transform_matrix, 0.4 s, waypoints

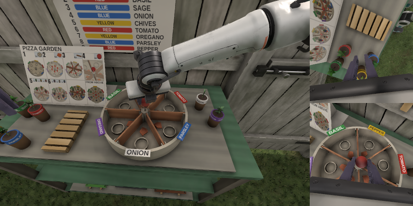R 529 0 149, 49 9 -86, 19 -98 0, 38. L 505 495 170, 0 0 -100, -93 -37 0, 22. Base. Head -5 46. Camera 150 -7 523, 69 -6 -72, -9 -100 0
right matrix: 0.848 0.193 0.493 0.529 0.168 -0.981 0.094 0.000 0.502 0.003 -0.865 0.149; gripper: 0.038
left matrix: 0.370 -0.929 0.000 0.505 -0.929 -0.370 -0.004 0.495 0.003 0.001 -1.000 0.170; gripper: 0.022
base: 0.000 0.000 0.000
head: -0.089 0.804

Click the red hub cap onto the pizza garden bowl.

right matrix: 0.848 0.201 0.490 0.519 0.175 -0.980 0.098 0.006 0.499 0.002 -0.866 0.138; gripper: 0.000
left matrix: 0.369 -0.929 0.000 0.505 -0.929 -0.369 -0.003 0.495 0.003 0.001 -1.000 0.170
